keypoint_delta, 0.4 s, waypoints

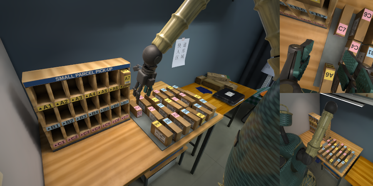R 27 384 638, -15 97 21, 82 0 57, 60. Base. Camera 649, 2 51 86, 100 -4 0

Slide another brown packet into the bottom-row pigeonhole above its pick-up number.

R491630599502501505507500498 B500500500
